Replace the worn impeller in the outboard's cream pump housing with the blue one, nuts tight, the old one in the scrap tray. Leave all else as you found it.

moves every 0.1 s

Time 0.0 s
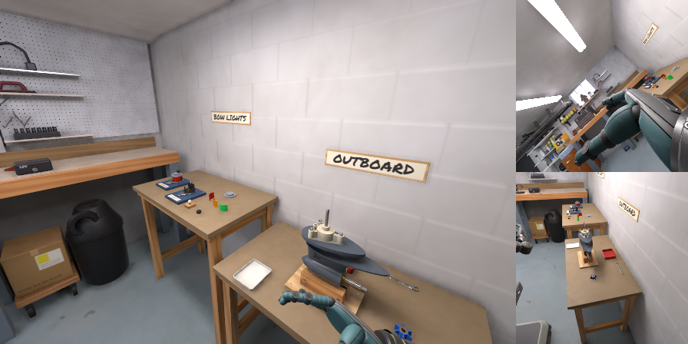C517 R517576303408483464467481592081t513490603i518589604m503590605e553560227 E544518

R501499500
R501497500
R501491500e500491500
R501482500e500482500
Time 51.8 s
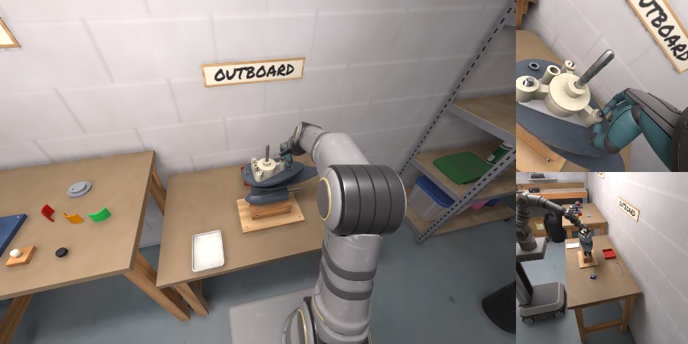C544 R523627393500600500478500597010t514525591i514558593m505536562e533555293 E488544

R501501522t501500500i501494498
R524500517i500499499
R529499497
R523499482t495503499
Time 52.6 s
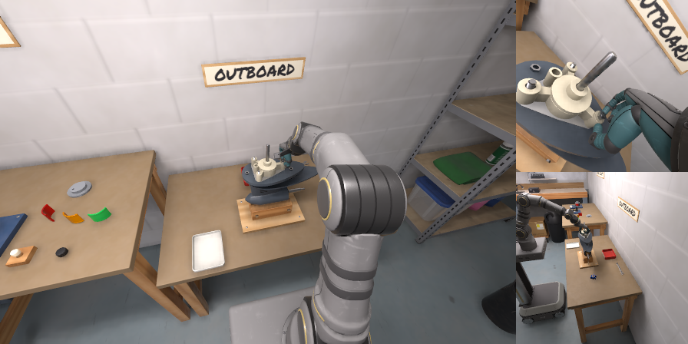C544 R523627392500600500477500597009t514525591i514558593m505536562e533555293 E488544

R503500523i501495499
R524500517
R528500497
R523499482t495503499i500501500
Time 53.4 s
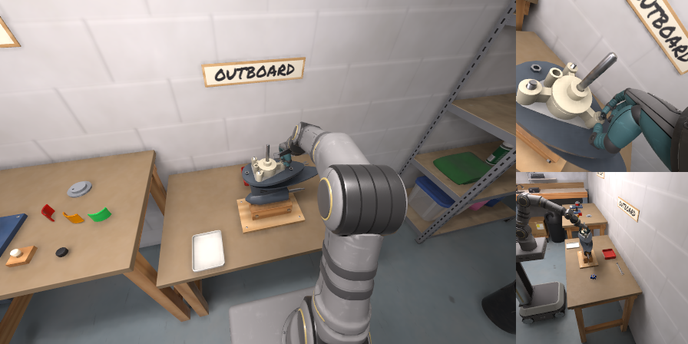C544 R523627392500600500477500597009t514526590i514558593m505536562e533555293 E488544

R504500523i501494498
R525500517t500499500i500498499
R529500497
R525499483i500501500
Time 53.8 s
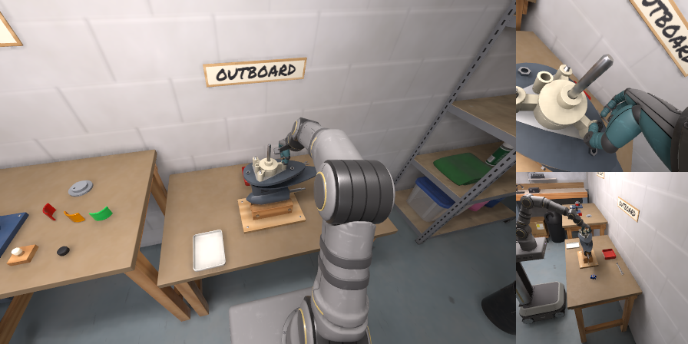C544 R527627397501600500477501597010t519522592i515553591m505536562e536557299 E488544

R515500482t494504499
R504500488t499502500
Rt500501500
hold
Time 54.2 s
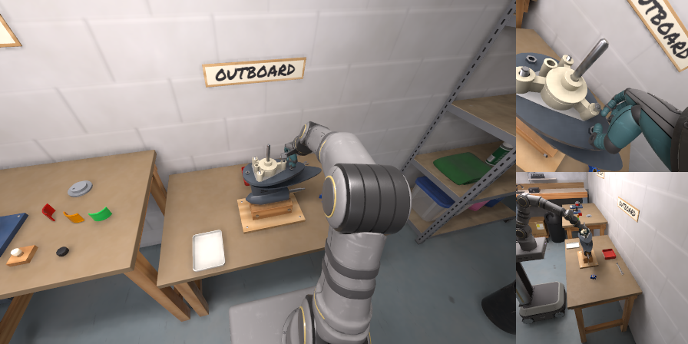C544 R530627393500600500477500597007t514525591i515554591m505536562e536555294 E488544

hold
R485499497
R472499496
R470499507
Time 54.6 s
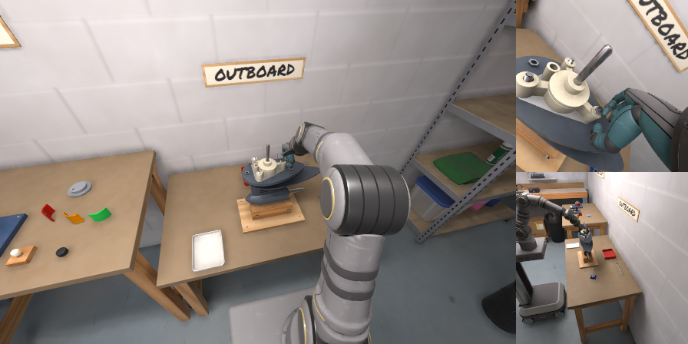C544 R526627392500600500478500598009t514525590i514559593m505536562e534555293 E488544

R474500520i500498500
R499500522500499500500i501494498
R524500517i500498500
R529500497
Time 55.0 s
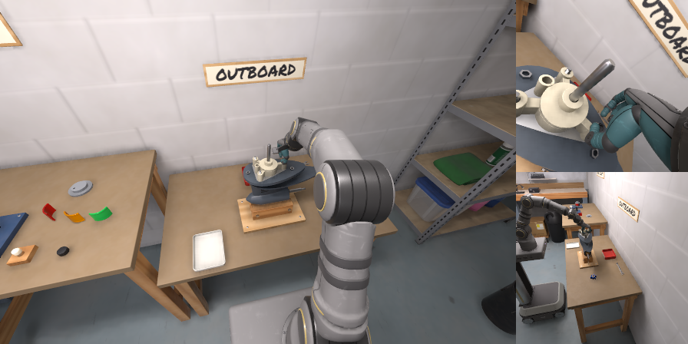C544 R525627398500600499477501597011t520521592i515554591m505536562e535557299 E488544

R523499482
R500499479t494505498
R477500484t499502499
R472500503
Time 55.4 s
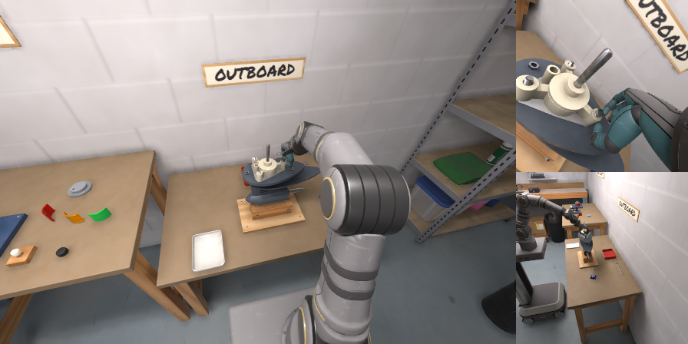C544 R525627392500600500478500597010t514526590i514560594m505536562e534555293 E488544

R477501518t501500500
R503500523i501495498
R524500517i500499499
R528500497
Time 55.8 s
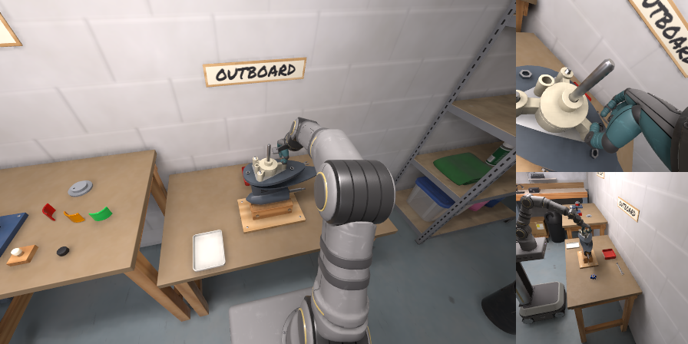C544 R525627398500600499477501597011t520522592i515554591m505536562e535557299 E488544

R523499482t495502499
R500499479t494504498
R477500484t498501499
R472500503t500501500
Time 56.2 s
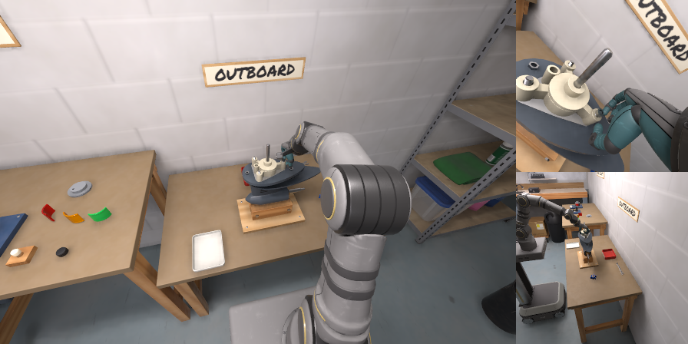C544 R525627392500600500478500597010t514525590i514560593m505536562e535555293 E488544

R477501518
R503499523i501494499
R524500517i500498500
R529500497
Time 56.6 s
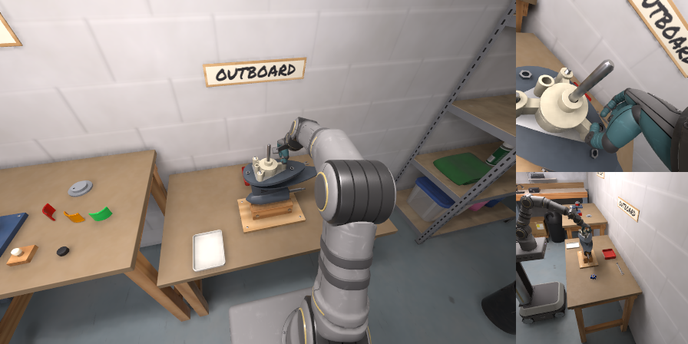C544 R525627398500600499477501597010t520522592i515553592m505536562e535557299 E488544

R523500482i500501500
R500500479t494504498
R477500484t499501499
R472499503
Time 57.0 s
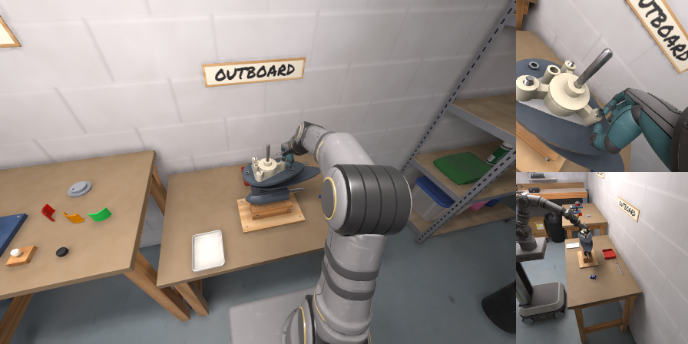C544 R525627392500600500478500597010t514525590i514560594m505536562e535555293 E488544

R477500518t501500500i501495498
R503500523i501494498
R524500517i500498500
R529500497
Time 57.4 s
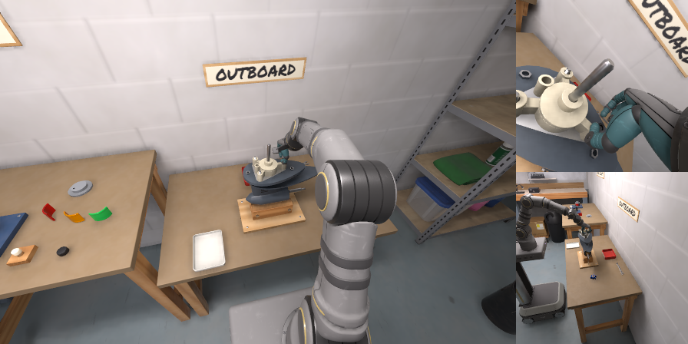C544 R525627398500600499477501597011t520522591i515553592m505536562e535557299 E488544

R523499482t496503499
R500500479t494504499
R477500484t498501500
R472500503
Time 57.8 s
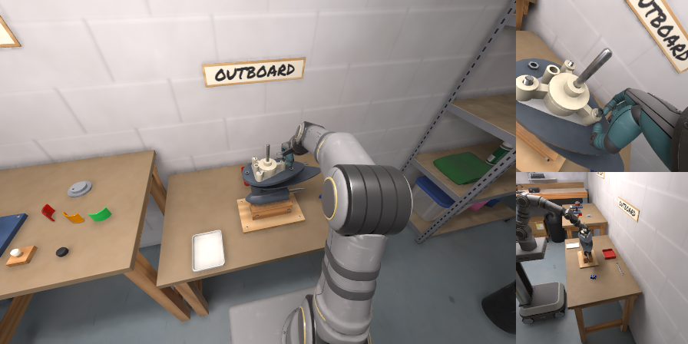C544 R525627392500600500478500597010t514525591i513560594m505536562e535555293 E488544

R477501518i501496498
R502500523i501494497
R524500517i500499499
R528500497
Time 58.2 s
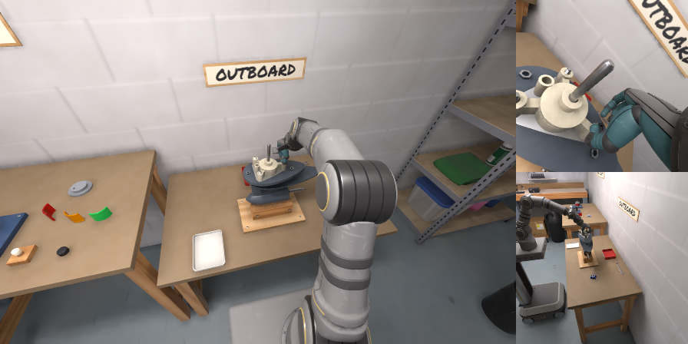C544 R525627398500600499477501597011t519521592i515553591m505536562e536557299 E488544

R523499482
R499500479t496505498
R477500484t499502499
R472500503
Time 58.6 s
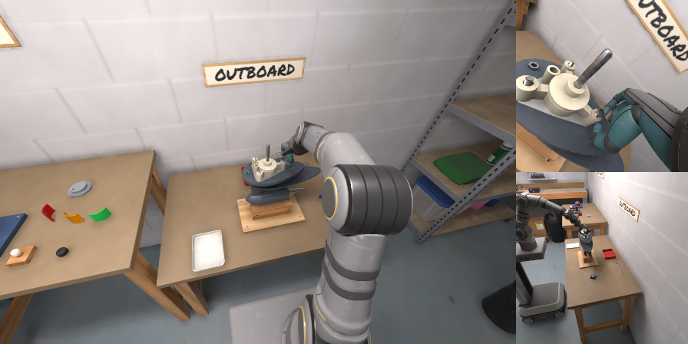C544 R525627392500600500478500597010t514525590i514560593m505536562e535555293 E488544

R477501518
R503500523i501495498
R525500517i500498500
R529500497
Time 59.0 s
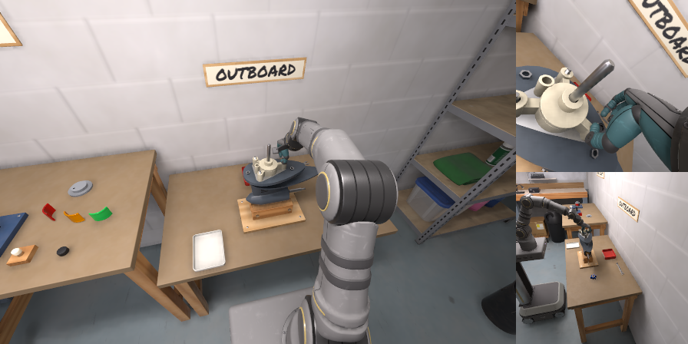C544 R525627398500600499477501597011t520522592i515553591m505536562e536557299 E488544

R525499483i500500501
R514500482t495504498
Rt499501500
hold
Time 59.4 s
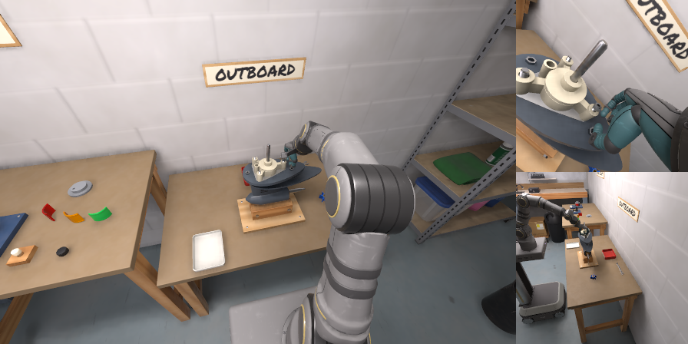C544 R530627393500600500477500597007t514525590i515554592m505536562e537555294 E488544

Rt501500500
hold
R498499499
R485499496
R473499496
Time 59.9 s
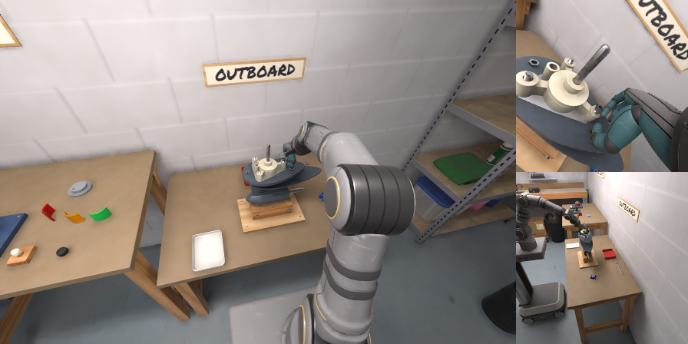C544 R528627392500600500477500597007t515525590i514554592m505536562e536555293 E488544

R472500508
R475500520i501498498
R499500522i501494497
R524500516i500499499
